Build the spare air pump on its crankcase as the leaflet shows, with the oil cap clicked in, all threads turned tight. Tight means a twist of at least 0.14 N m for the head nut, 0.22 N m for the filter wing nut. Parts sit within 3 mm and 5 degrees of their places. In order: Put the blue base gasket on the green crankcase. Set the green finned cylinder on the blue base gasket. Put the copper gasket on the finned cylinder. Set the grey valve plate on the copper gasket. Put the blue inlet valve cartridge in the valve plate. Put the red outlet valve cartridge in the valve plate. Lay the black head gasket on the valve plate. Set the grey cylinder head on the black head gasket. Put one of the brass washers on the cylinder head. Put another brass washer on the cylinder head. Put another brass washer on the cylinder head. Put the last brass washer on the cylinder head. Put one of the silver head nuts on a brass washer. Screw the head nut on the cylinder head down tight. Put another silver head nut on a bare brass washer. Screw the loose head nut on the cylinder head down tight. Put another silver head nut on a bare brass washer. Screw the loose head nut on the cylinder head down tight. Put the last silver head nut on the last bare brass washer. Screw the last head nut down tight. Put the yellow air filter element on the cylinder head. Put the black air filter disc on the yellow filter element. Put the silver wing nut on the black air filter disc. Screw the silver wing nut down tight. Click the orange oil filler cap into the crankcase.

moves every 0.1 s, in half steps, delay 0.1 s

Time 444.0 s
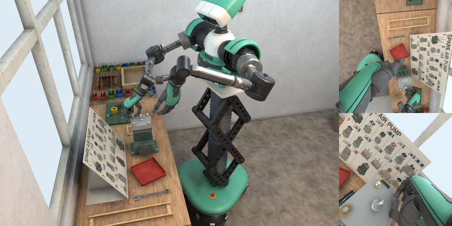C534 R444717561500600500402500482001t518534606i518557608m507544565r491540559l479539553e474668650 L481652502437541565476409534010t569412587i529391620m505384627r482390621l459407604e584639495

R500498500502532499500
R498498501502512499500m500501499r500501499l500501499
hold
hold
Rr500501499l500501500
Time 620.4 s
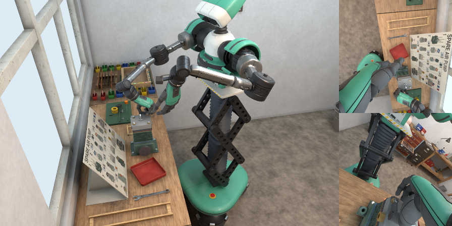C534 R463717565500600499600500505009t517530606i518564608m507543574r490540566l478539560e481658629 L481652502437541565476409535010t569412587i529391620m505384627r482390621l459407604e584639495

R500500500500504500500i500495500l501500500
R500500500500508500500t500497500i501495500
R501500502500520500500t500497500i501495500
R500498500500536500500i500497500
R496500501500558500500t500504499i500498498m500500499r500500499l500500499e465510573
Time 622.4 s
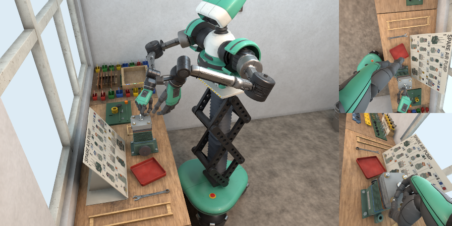C534 R462717566500600500447500415002t518534606i518557609m507544563r490542557l478541552e471667672 L481652502437541566476409534010t569412587i529391620m505384627r482390621l459407604e584639495

R497502502500500500500t500509495i502489493m500501500
Rt500507496i502491495r500501500
R497500502500496500500t500502499i501497499m499500500r500499500
R497502502500488500500t500499500i500501500m500499500l500499501
R498502501500458500500t500498500r500499500e496484512
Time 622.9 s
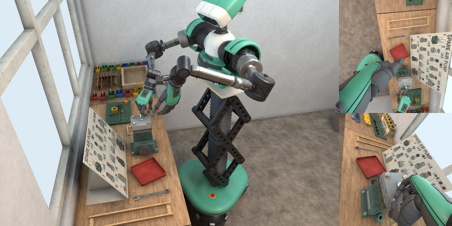C534 R462717566500600500448500415003t519534606i519557609m506545563r490543556l478542551e471667672 L481652502437541566476409534010t569412587i529391620m505384627r482390621l459407604e584639495

R500502500500428500500t499497500i499503500
R500500500500412500500t500497500i500503500
R502500499500410500500t500496500i500506499m500500502r500499502l501500501
R503500498499408498500t500499500i500505499m500499506r500497503l501499504
R503500498499404498500t499500500i499504499r500499506l501499503
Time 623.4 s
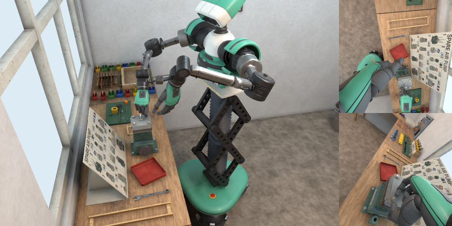C534 R462717566499600501514501401010t518529606i518563608m507544564r490541557l478541552e470664670 L481652502437541565476409534010t569412587i529391620m505384627r482390621l459407604e584639495

R503498498497398500500i499501500m500500506l501499506
R503498498498392501500i499499500m500500506r500500503
R503500498500386500500i500499500r500500502l500500504e518476383
R505502497502382499500i500499500r500500502l500500502
R506502498500384500500r500500502e549458354
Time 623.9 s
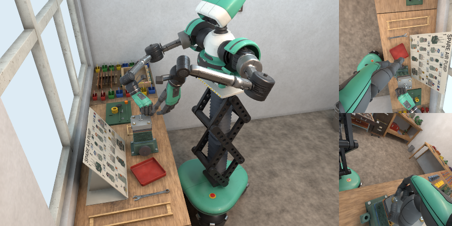C534 R462717565500600499590500456009t518530606i517565608m507543573r490540563l479539559e474662643 L481652502437541565476409535010t569412587i529391620m505384627r482390621l459407604e584639495

R506498501500414500500r500500502
R501494502501458502500r500500502
hold
R498500504
hold
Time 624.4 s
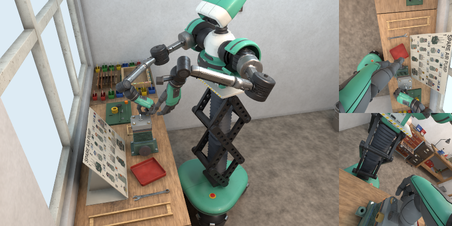C534 R463717565501600499600499505009t517530606i518564608m507543574r490540566l479539559e481658629 L481652502437541566476409534010t569412587i529391620m505384627r482390621l459407604e584639495

hold
R499500498501502502500t500503500i500497500
R500500500t500505500i501495500
R501500502500506500500
R501500502500514500500t500502500i501495500
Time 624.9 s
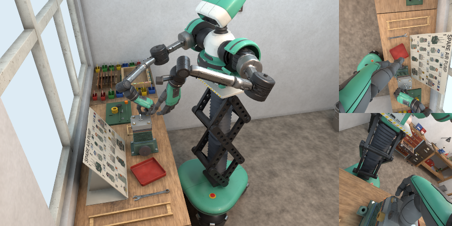C534 R463717565500600500600500504005t517532606i518561608m507543574r490540566l479539559e481658629 L481652502437541566476409534010t569412587i529391620m505384627r482390621l459407604e584639495

R500500500500528500500t500497500i500495500
R499498498498546501500t500497500i500495500e466506563
R497498500498570501500t500500499i500499499
R495498503500590500500t501505498i501496497m500500499r500500499l500500499
R494498502500600500500t501510496i501493495m500500497r500500497l500500497e468508615
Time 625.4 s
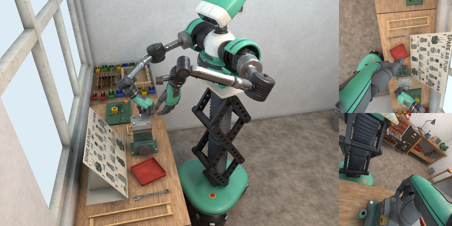C534 R463717565499600500595501470005t517531606i518557609m507543574r490540566l479539559e474660642 L481652502437541566476409534010t569412587i529391620m505384627r482390621l459407604e584639495

R494498502498602501500t501511496i502489494l501500497
R494500502497602500500t501509496m500500497r500500497e483488595
R495500503497600500500t501510496i503488493m500500497r500500497l501501498
R495500503499592498500t501510495m500500497r500500497l500500498
R497500502499584498500m500500497r500500497l500500498
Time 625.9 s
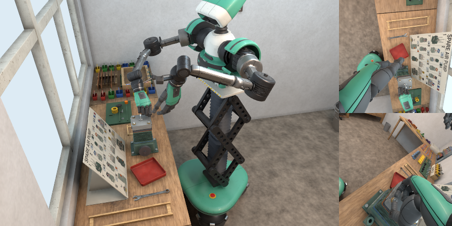C534 R462717565499600500534500406002t518533606i519558609m507543570r490540562l479539556e469658668 L482652502437541566476409534010t569412587i529391620m505384627r482390621l459407604e584639495

R500500503500584500500i499488492m500500497r500500497l500500498e503512525
R500500503500588500500e512554514
R498500504500582500500m500500497r500501498l500501498
R497498502498556501500
R496498501498530501500
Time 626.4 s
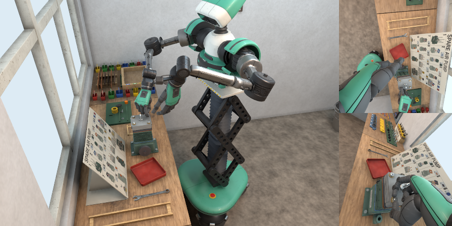C534 R462717566500600500454500411000t516535605i526556608m507543565r490540558l479540552e470663673 L481652502437541566476409534010t569412587i529391620m505384627r482390621l459407604e584639495

R496500501500514500500t504508496i495489492m500501499r499501499l500501499
hold
hold
R498500501i495489492m500501499r500501499l500501499
R498500501502498499500t502505497i495493495
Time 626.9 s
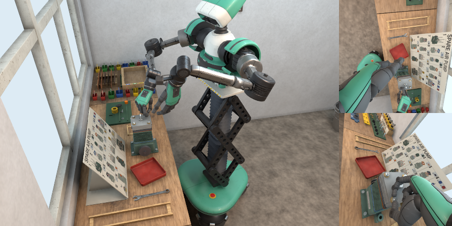C534 R462717566499600500446499416001t517535606i526556608m507544563r490541557l478541551e470664672 L481652502437541566476409534010t569412587i529391620m505384627r482390621l459407604e584639495

R497500502502494499500t500501500i500498499m500499500r500500501l500499500
R500502503500478500500t499500499i506499500m500499501r500499501l500499501
R501502502500448500500t499498499i505501500e496484512
R503504500500424500500t499497500i502502500
R500502500500416500500t500497500i502503500
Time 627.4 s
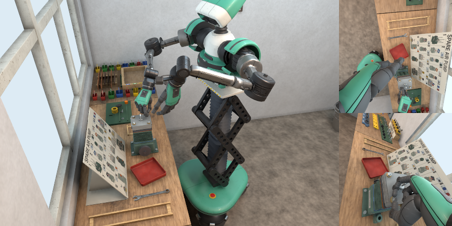C534 R462717566500600500470500405003t517533605i527558608m507544563r490541558l478541552e469661674 L481652502437541566476409534010t569412587i529391620m505384627r482390621l459407604e584639495

R500498500500414500500t500497501i498507500m500499504r500500502l501500501
R500496497500412500500i494507500m500500506l501497503
R503500498499406498500i492504500m500500506r500499506l501498505
R503500498499398498500m499500506l500500504
R503500498499390498500i497499500m499500505r500500503l501500503
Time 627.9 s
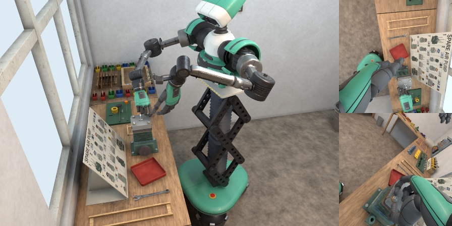C534 R462717566500600500549501413010t517530606i521565608m507544570r490540562l479539556e470664662 L481652502437541565476409534010t569412587i529391620m505384627r482390621l459407604e584639495

R503500498498386501500i498499500r500500502
R505502497500384500500m500500502r500500502l500500502e534470364
R506500498500384500500r500500502l500500502
R503496500501416502500
hold
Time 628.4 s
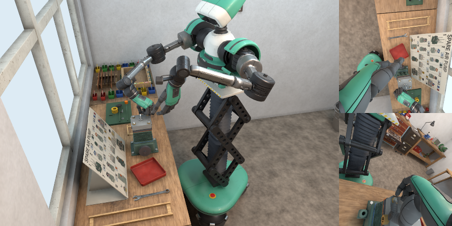C534 R463717565501600498599499489009t517529606i518564608m506543574r490540565l479539558e477660636 L481652502437541565476409534010t569412587i529391620m505384627r482390621l459407604e584639495

R501498504501492502500
hold
R498500501i500498500
Ri500494500
R499500498501502502500
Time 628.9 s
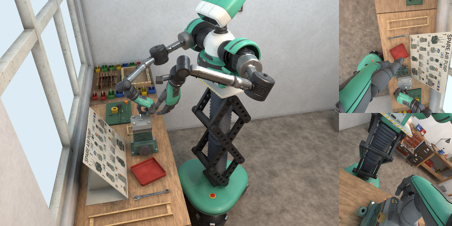C534 R463717566501600499600499505009t517529607i518564608m506543574r490540566l479539559e481658630 L481652503437541565476409535010t569412587i529391620m505384627r482390621l459407604e584639495

R500500500501506502500i500494500
R500500503500510500500i501494500
R498498501500522500500i501494499
R497498500500540500500i501494499
R497500500500564500500t501503499i501496497e463510580
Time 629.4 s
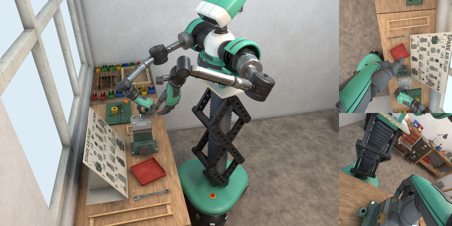C534 R463717565500600500600500492005t517529606i519556609m506543574r490540566l479539559e477660636 L481652502437541566476409534010t569412587i529391620m505384627r482390621l459407604e584639495

R496500501500586500500t501508497i501493495m500500497r500500498l500501498
R494498502500598500500t501511495i502490493r500500497l501500497
R494498502498600501500m500500497l501500497e474506610
R494498502497602500500i502489493m500500497r500500497l501501498
R494496502497602500500m500500497r500500497l501501498
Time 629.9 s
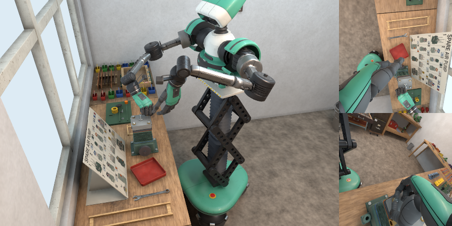C534 R463717566499600501570501429001t517534606i520555608m506543571r490540563l479539556e470662658 L481652502437541566476409534010t569412587i529391620m505384627r482390621l459407604e584639495

R493496500497598500500t501506497m500500497l500500498e491472565
R490496500497590500500m500500497r500500497l500500498
R491496501499588498500m500500497l500500498e502508528
R490496502500592500500m500500497r500501497l500501498e515556514
R488496504498588501500m500500497l500501498e516556501
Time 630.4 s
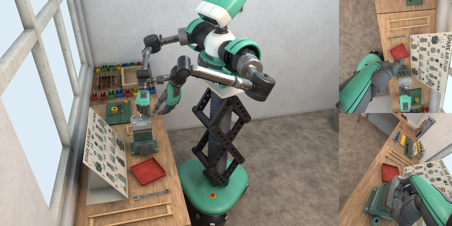C534 R463718566500600501492501400000t518536605i521555608m506543567r490540559l479540553e469659673 L482652502437541566476409534010t569412587i529391620m505384627r482390621l459407604e584639495

R488496504497564502500m500501498
R489494505498536501500t501505497m500501498r499501499l500501499
Rm500501499
Rr500501499
R489496505500502503500r500501499
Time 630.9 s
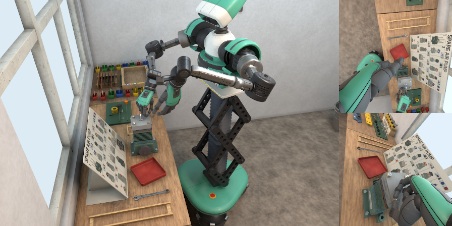C534 R463718565500600500448500415000t519535605i521554608m506545563r490541557l478542551e471667672 L481652502437541566476409534010t569412587i529391620m505384627r482390621l459407604e584639495

hold
Rr500501499
Rt500503499i500493495
Rt500501500i500498499
Rt500499500i500501500r500499500
R490496507t500498500i500501500
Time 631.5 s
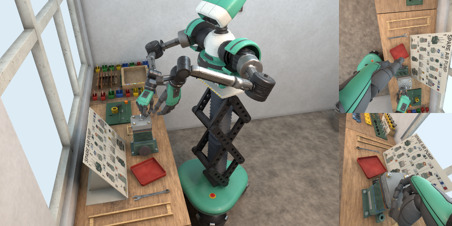C534 R463717565500600500447500415000t519535606i521555609m506545563r490543556l478542551e471667672 L481652502437541566476409534010t569412587i529391620m505384627r482390621l459407604e584639495

Rt500498500i500502499
Rt500497500i500501499
Rt499494500i499508498m500499503r500499502l500499501
Rt499494501i498509498m500500506r500499504l501497503
Rt498497501i497508498m500500506r500499507l500498505
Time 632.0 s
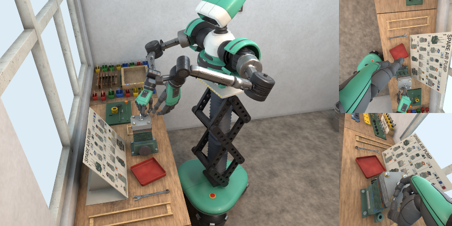C534 R462717566499600500447500415007t519531605i521560609m506544564r490541557l478541551e471667672 L481652502437541566476409534010t569412587i529391620m505384627r482390621l459407604e584639495

Ri497506499m500500506l500499503
Ri497505500m500499505r500500504l500500502
Rt500501500i497504500m500499504l501500502
Ri497504501r500500502
Ri497504501r500500502l500500502
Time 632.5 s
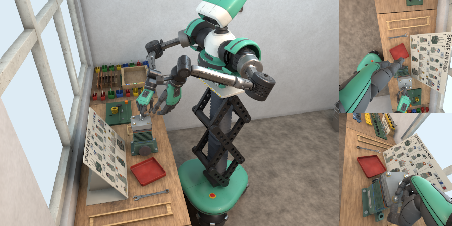C534 R463717566499600500448500415012t517528607i518566607m506543573r490540564l479539556e471667672 L482652502437541565476409534010t569412587i529391620m505384627r482390621l459407604e584639495

Rl500500502
R488496501499502498500m500501501
R488498501499500498500l500500502
R490498500499486498500
R492498499502452499500i498503501
